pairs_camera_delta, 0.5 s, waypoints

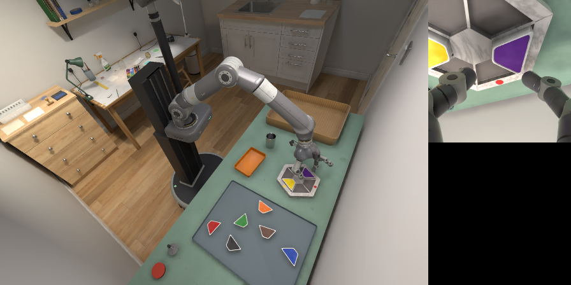R 473 149 984, 29 83 48, 90 -41 17, 55, tips 0 -41 176, 30 114 166, 0 38 178, -30 115 165. Base. Camera 987, -15 -64 -76

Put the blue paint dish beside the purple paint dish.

position x=-83 y=+101 z=-127 rotation rx=+1.0 ry=-4.2 rz=-7.9 grip=+1 thumb thumb_x=+0 thumb_y=-1 thumb_z=+0 index index_x=+0 index_y=+11 index_z=-9 middle middle_x=+0 middle_y=+0 middle_z=+0 ring ring_x=+0 ring_y=+10 ring_z=-8 | base forward=+0 left=+0 turn_left=+0.0
